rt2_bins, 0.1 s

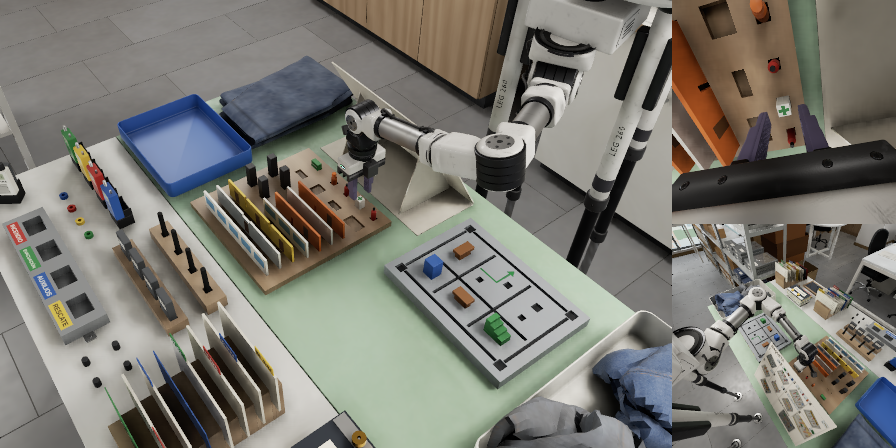R 556 -292 68, 0 0 -100, -97 23 0, 35. Base. Camera 1493 403 1138, -54 -45 -71, -64 77 0

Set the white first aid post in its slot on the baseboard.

0 128 128 121 128 128 128 173 128 128 128
